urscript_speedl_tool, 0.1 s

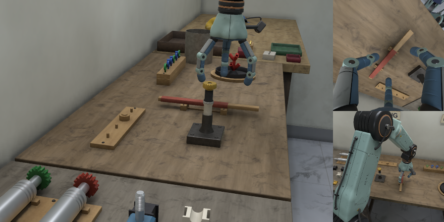R 151 275 1040, -1 100 0, -10 0 -99, 88, tips 0 -32 146, 53 31 147, -53 31 146. Camera 1168, 1 34 94, 100 -4 0

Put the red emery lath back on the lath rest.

speedl(in_tool([0.197, 0.004, -0.015, 0.00, 0.00, 0.00]), a=5)
rq_move(97)
set_thumb([0.000, 0.000, 0.000])
set_index([0.000, 0.000, 0.000])
set_middle([0.000, 0.000, 0.000])
